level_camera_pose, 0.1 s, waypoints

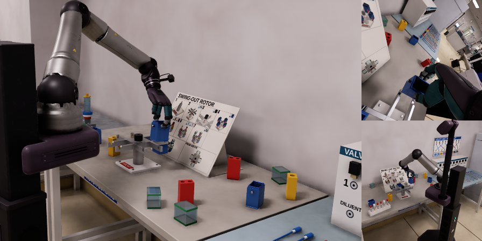R -64 382 1555, -9 99 -8, 59 -1 -80, 36, tips 15 21 124, 24 72 126, 7 72 125, -10 43 56, -22 41 51. Base. Camera 589, 1 23 97, 100 -3 0
R484595639491599492559499420036t500500500i500500500m500500500r500500500l500500500 B500500500

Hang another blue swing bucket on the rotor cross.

R478599641490599492559500420022t503528492i498486496m499487496l501500500
